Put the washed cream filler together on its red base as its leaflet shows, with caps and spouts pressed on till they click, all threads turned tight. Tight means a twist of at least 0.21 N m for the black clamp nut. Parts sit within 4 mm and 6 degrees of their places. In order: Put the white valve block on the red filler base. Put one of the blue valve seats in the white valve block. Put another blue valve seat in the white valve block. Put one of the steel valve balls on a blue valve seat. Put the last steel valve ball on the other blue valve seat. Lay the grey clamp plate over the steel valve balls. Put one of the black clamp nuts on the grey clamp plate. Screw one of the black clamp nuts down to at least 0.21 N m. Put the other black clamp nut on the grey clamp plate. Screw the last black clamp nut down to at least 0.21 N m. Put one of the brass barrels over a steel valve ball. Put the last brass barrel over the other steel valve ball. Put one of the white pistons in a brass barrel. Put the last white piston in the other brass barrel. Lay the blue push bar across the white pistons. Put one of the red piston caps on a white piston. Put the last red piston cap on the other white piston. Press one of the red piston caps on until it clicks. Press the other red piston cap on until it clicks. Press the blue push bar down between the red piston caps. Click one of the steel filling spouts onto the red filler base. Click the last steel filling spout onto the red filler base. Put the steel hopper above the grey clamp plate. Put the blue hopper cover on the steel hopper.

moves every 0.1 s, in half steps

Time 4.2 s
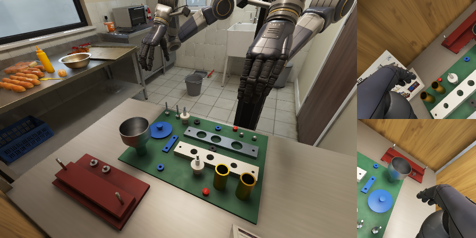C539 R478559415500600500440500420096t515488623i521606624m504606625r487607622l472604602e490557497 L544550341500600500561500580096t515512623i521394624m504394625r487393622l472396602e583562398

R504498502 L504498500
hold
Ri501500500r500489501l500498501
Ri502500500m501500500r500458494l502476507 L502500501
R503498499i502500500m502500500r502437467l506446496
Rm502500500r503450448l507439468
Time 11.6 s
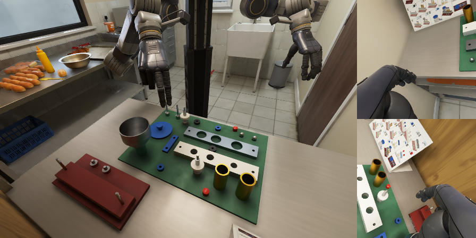C539 R488559354500600500518500402096t515488623i523606624m506606625r490540566l479539560e436557419 L612569402500600500482500598096t515512623i521394624m504394625r487393622l472396602e664530482

B502476537
B501482527
B500489517
B500495507
hold
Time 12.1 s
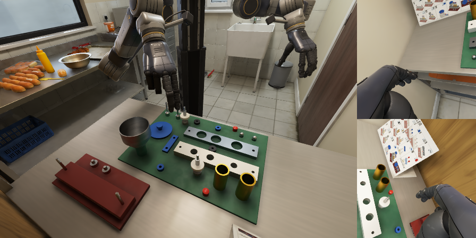C539 R491559349500600500525500403096t515488623i523606624m506606625r490540566l479539560e435557408 L611569407500600500475500597096t515512623i521394624m504394625r487393622l472396602e655530492

hold
hold
hold
hold
hold
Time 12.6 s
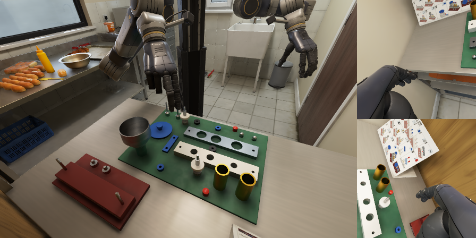C539 R492559349500600500525500403096t515488623i523606624m506606625r490540566l479539560e435557408 L611569407500600500475500597096t515512623i521394624m504394625r487393622l472396602e656530492

R499510502e501510498 L499510502e501510498
R501526503e501526498 L499526502e501526498
R499536502e501538498 L499536502e501540498
R499536502e501538498 L499536502e501540498
R499528502e501530498 L499528502e501530498
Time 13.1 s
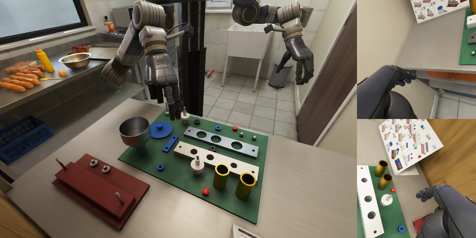C539 R492567349500600500525500403096t515488623i523606624m506606625r490540566l479539560e435564408 L611578407500600501475500597096t515512623i521394624m504394625r487393622l472396602e655537492

hold
hold
L501500503
hold
L499500502
Rt500504501i500493501m500496500
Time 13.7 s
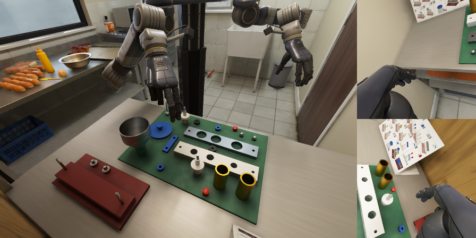C539 R492567349500600500525500403096t515488623i523606624m506606625r490540566l479539560e435566408 L612578407500600501475500597096t515512623i521394624m504394625r487393622l472396602e655539492

R504498500500504500500t500512501i500485501m500488500
R514500499500508500500i501486501m500488500
R532514492500518500500t500513500i501490500m500488500
R546532486500528500500t500505500i500496500m500495500
R556546485500532500500t500506500i500497500m500495500
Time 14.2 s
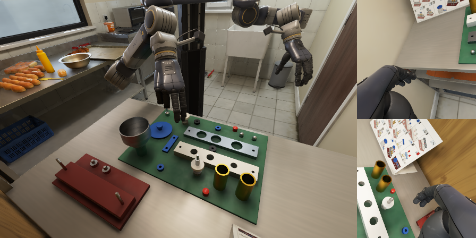C539 R498571347500600501512501401071t515503624i524588626m506591625r490540566l479539560e440566404 L611578407500600500475500597096t515512623i521394624m504394625r487393622l472396602e655539492

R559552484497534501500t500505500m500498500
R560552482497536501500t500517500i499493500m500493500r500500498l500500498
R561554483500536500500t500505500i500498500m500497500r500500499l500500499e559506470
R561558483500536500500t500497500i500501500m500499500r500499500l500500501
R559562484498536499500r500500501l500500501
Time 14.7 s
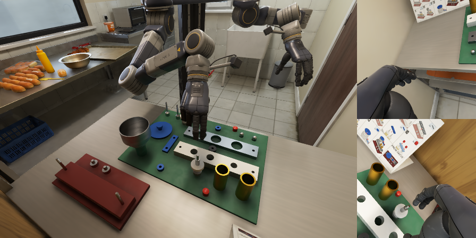C539 R515586342500600500479500402058t515512624i524585626m506586625r490540565l479539559e456569397 L611578407500600500475500597096t515512623i521394624m504394625r487393622l472396602e655539492

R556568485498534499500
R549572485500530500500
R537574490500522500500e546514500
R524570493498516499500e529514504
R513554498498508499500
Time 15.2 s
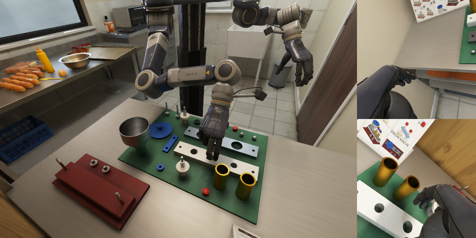C539 R527606338500600500455500411064t515507624i524586626m506587625r490540566l479539560e470573396 L612579407500600500475500597096t515512623i521394624m504394625r487393622l472396602e655539492

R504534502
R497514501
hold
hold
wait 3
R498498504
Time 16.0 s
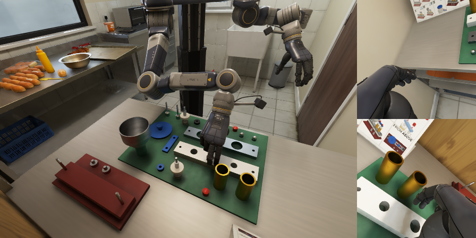C539 R528611338500600500455500411064t515507624i524586626m506587625r490540566l479539560e470575397 L612578407500600500475500597096t515512623i521394624m504394625r487393622l472396602e655539492

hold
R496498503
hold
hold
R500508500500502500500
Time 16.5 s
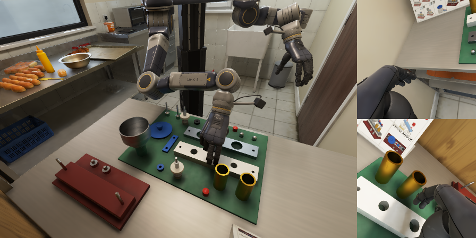C539 R527610338500600500455500411064t515507624i524586626m506587625r490540566l479539560e470575397 L612578407500600500475500597096t515512623i521394624m504394625r487393622l472396602e655539492

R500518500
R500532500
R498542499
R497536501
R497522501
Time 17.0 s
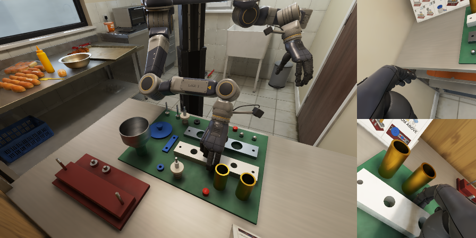C539 R528618337500600500454500411064t515507624i524586626m506587625r490540566l479539560e471578399 L612578407500600500475500597096t515512623i521394624m504394625r487393622l472396602e655539492

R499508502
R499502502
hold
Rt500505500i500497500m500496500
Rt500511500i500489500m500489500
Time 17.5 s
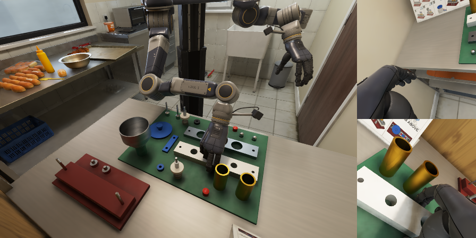C539 R528620337500600500454500411060t515510624i524585626m506584625r490540566l479539560e471578400 L612578407500600500475500597096t515512623i521394624m504394625r487393622l472396602e655539492

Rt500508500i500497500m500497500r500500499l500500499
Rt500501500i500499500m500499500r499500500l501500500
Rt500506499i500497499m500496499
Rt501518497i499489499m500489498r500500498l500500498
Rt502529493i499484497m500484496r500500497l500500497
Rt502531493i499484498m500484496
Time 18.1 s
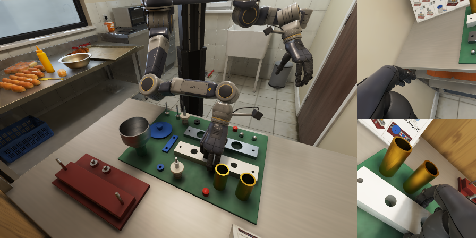C539 R528620337500600500454500411048t515516624i524579625m506579625r490540563l479539557e471578400 L612579407500600500475500597096t515512623i521394624m504394625r487393622l472396602e655539492

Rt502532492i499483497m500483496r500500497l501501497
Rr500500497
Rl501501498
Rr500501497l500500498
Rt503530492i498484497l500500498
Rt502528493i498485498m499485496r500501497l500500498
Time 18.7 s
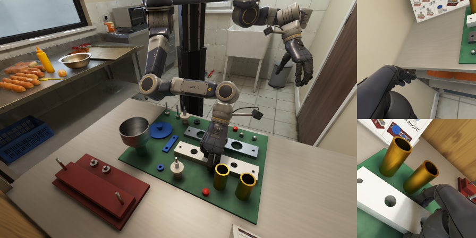C539 R528620337500600500454500411048t515516624i524579625m507579625r490541559l479540553e471578400 L612578407500600500475500597096t515512623i521394624m504394625r487393622l472396602e655539492

R502498501t502527494i498486498m499486496l500501498
R505498498t502526494r500501498
R508498498
R508498498t502519497i499490499m500490498
Rt501507500i500497500m500496500
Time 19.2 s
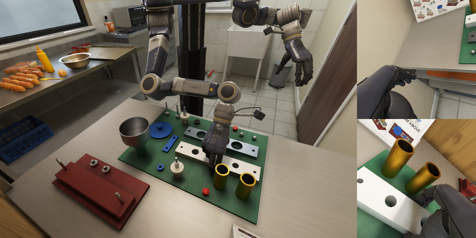C539 R529620337500600500454500411048t515516624i523579625m506579625r490542557l478541551e473578399 L611578407500600500475500597096t515512623i521394624m504394625r487393622l472396602e655539492

Rt500499500i500501500m500501500r500499501
Rt500498500i500502500m500502500
Rt500498500i500503500m500503500
Rt500497500i500504500m500504500
Rt500492500i500507500m500507500r500500503l500499504
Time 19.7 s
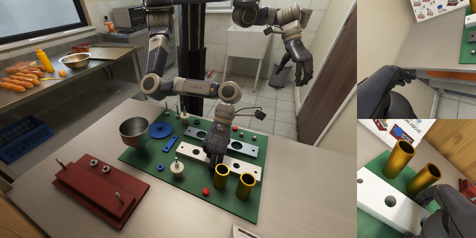C539 R529620337500600500454500411057t515511625i524584626m506584626r490541557l478541552e473578399 L612578407500600500475500597096t515512623i521394624m504394625r487393622l472396602e655539492

Rt500494500i500504500m500504500r500499504l500499503
Rl501497504
Rr500500505l501499504
hold
R494498503r500501503l500501503
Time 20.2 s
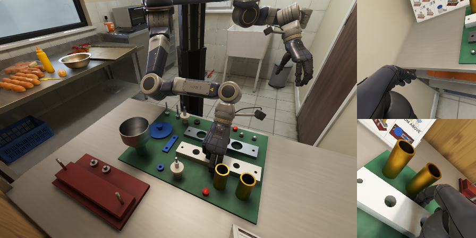C539 R529620337500600500454500411066t515506625i524587626m506587626r490540564l479539558e473578399 L612579407500600500475500597096t515512623i521394624m504394625r487393622l472396602e655539492

R491498504t500501500r500500502l500500502
R490500506
R492500507
hold
hold
R497500501t500503500i500497500m500496500
